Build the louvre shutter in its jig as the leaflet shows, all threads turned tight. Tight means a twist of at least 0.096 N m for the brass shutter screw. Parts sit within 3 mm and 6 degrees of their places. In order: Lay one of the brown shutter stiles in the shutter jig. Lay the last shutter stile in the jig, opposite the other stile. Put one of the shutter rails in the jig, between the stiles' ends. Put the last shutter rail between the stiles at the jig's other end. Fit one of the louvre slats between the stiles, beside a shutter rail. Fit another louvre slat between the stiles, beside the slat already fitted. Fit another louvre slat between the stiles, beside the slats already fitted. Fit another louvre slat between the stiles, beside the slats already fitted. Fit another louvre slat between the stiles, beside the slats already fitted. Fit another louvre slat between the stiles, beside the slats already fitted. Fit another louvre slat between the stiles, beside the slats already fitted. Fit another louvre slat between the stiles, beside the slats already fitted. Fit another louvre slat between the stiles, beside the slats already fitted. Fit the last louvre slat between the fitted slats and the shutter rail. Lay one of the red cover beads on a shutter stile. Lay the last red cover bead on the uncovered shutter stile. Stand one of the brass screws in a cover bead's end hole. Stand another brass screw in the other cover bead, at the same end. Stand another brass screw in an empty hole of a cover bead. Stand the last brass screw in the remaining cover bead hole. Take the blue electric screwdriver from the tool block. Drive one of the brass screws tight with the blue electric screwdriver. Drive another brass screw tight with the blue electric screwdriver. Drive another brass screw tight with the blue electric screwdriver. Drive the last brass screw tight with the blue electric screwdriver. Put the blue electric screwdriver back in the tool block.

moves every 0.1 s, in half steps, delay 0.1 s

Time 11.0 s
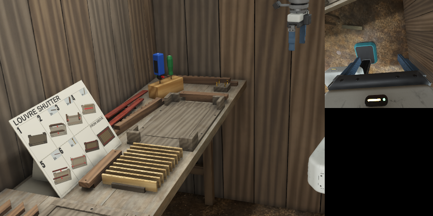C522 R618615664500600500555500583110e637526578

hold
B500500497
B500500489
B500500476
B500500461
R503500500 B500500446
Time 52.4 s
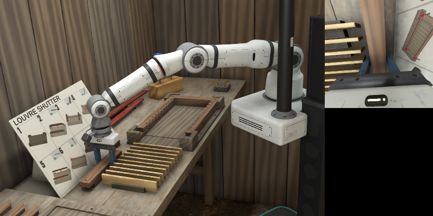C522 R434696595500600500407500536045e516609628

R501498499500500500484
R500500500
R500500500
hold
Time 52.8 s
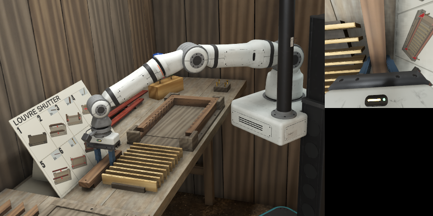C522 R434696595500600500407500536040e516609628

hold
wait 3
R500472500
R501446501500498500500
R506430506499492501500
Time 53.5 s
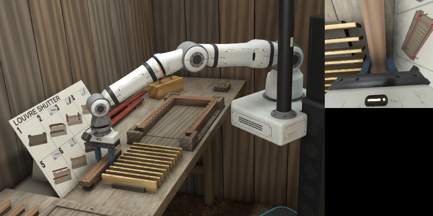C522 R434693595500600500407500536039e516608628

R514440514499484501500
R522460523500474500500
R528478529500464500500
R530490532500460500500
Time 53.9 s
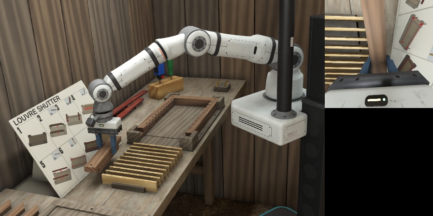C522 R437683598500600500403500522039e518595630

R532492533500460500500
R533492535500462500500
R533492535500462500500
R532492536500462500500
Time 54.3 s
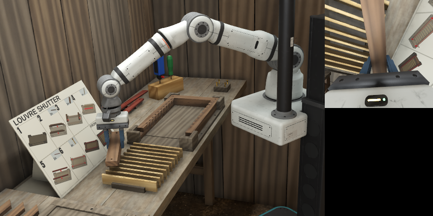C522 R444682605500600500400500494039e522583634

R533492538500460500500
R536490538500460500500
R537490539500460500500
R537488542501462499500
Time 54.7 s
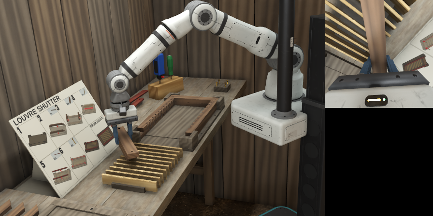C522 R451680613499600500406499466039e525573638

R538486546501462499500
R544484552500462500500
R550484558500462500500
R549488561499462499500
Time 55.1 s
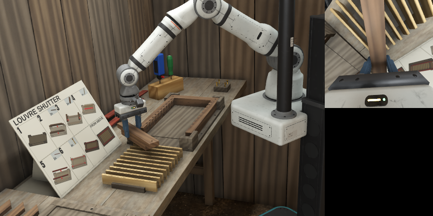C522 R459678623499600500419499441039e530564643

R547494558500462497500
R544500555501460499500
R543504553500460500500
R541508552500462500500
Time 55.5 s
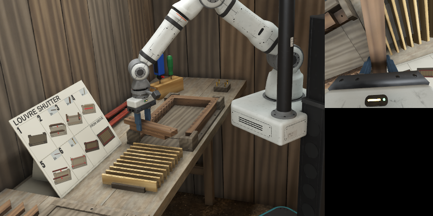C522 R468677635499600500439500421039e535556649

R536510549500462500500
R530508540501468499500
R523506530500476500500
R514502517500486500500
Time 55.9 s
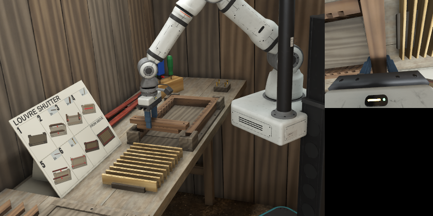C522 R475679644499600500460500408039e538553654

hold
hold
hold
R501510499
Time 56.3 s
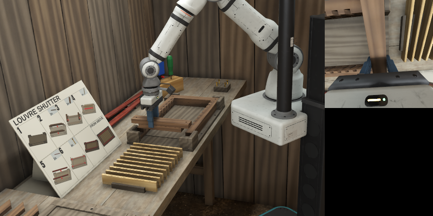C522 R476679646499600500464500407039e539552655

R503520497500502497500
R501526499
R499520499500500500500
R500514497500500503500
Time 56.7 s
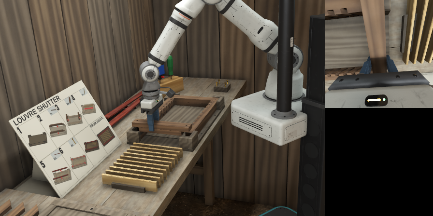C522 R476684646500600500463500407039e537554655

R497506494501500504500
R497504497503500506500
R496504498504500510500
R496504498503500509500
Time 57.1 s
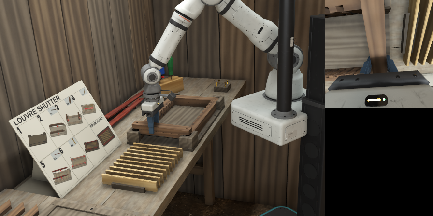C522 R476685645498600501463500407039e536555654

R500504497
R502504496
R504504496
R504506496497500497500
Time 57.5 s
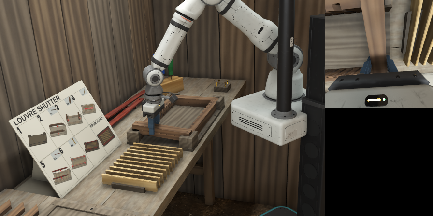C522 R476687645494600503463500407039e536555653

R504512496496500493500
R504518496496500490500
R503522497496500493500
R501526499
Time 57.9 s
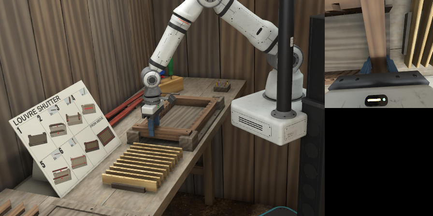C522 R476689645499600500464500407039e534557654

R500524500
R500514500
hold
R501500501500500497500
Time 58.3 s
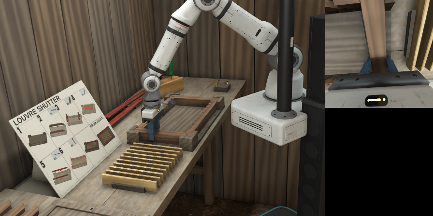C522 R476693645499600500464499407039e532559654

hold
hold
R500502500500502500518
hold
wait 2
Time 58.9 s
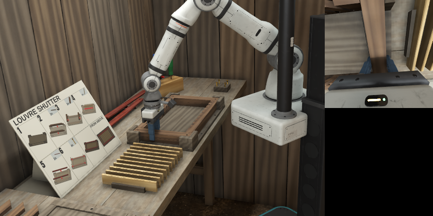C522 R476693645499600500463500407044e532560654

hold
hold
hold
hold
R500474500
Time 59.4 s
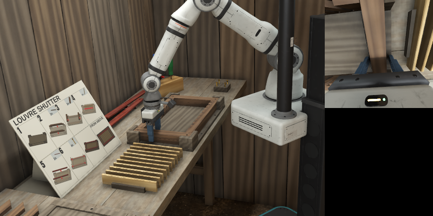C522 R476693645499600500463500407057e531560654

R501448499
R500434494
R502440484499500499460
R498466460500498497460
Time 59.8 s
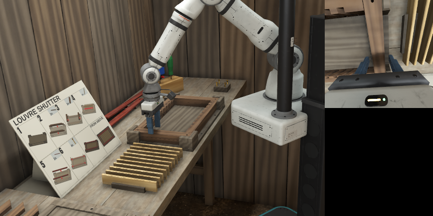C522 R476683645499600500463500407057e536555654

R500492434501498499460
R498512411500500500468
R498518402
R499518415
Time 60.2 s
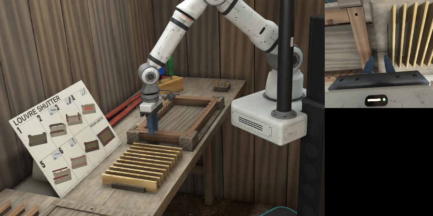C522 R476682630500600500463500407025e538554648

R499514435
R499508465
hold
hold
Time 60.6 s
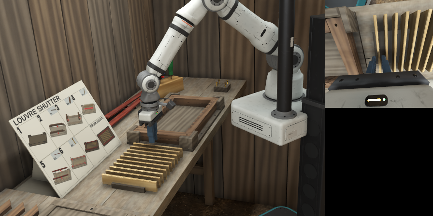C522 R476684619500600500463500407016e536558640

hold
R500514500
R501530501
R501538501
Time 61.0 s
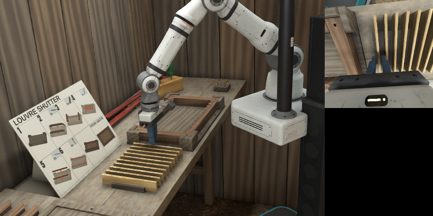C522 R476686619500600500463500407016e536558640

R500532500
R500518500
hold
hold
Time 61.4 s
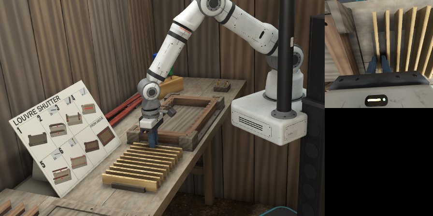C522 R476692619500600500463500407016e533562639

R500498500500500500484
hold
R500500500
hold
hold
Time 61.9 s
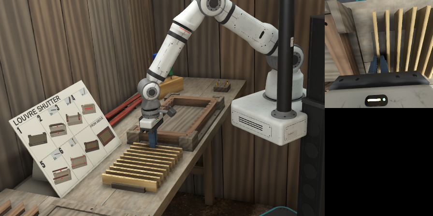C522 R476692619500600500463500407007e533562639

hold
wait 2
R500472500
R500444500
R500426500500502500500
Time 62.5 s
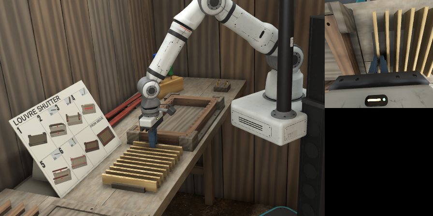C522 R476688619500600500463500407007e534561640

R501430501499506501500
R501446504496518501500
R504466507496528501500
R503484509493534501500
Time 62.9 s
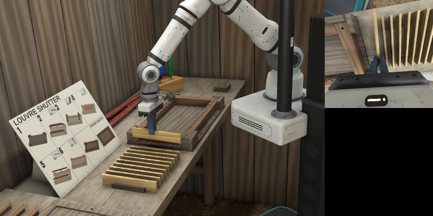C522 R477676619499600498456498410007e540553642

R500492508491536503500
R501496510491538503500
R503496509491540503500
R504494507492540500500
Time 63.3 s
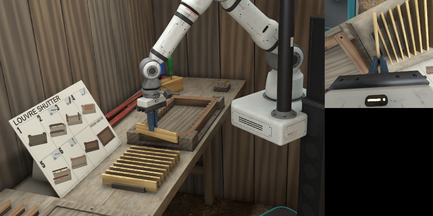C522 R477674621496600493434492425007e542551645

R504494510490538498500
R503496509489538500500
R503496509490538501500
R503496509490538498500
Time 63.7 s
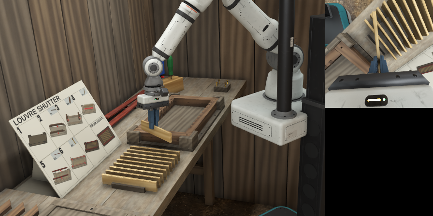C522 R477673623494599487416488447007e544549648

R503494509490538498500
R504496510489538497500
R504494510489538497500
R503494509489538497500
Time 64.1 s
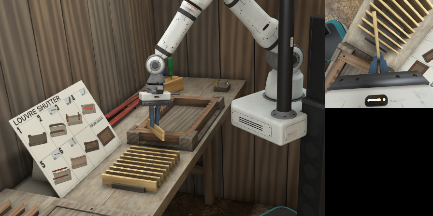C522 R478672625491598482405486473007e545547650

R503494509489538497500
R503494509487538495500
R504494510487538495500
R504496510487536495500
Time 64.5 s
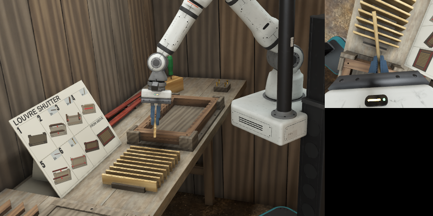C522 R479671627488596477401488501007e547545653

R504496510487536495500
R504494507487536493500
R503494509487538493500
R504494510486536491500
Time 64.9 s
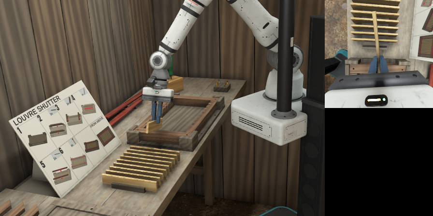C522 R479670628485595472404494528007e548544655

R504494510485536493500
R504494510485536493500
R504494510486536491500
R504494510486536491500
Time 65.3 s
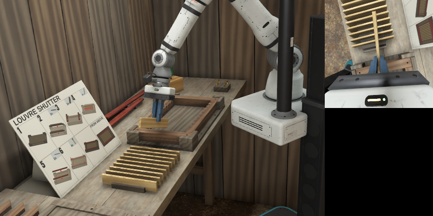C522 R480669631482592466415503552007e549543658

R504494510485536490500
R504494510485534490500
R505494511485534490500
R507492510485534490500
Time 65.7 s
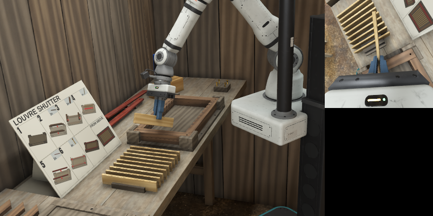C522 R481668633480590461431515571007e550542660

R507492510483534488500
R507492513483534488500
R508492514485534487500
R515494522483534485500
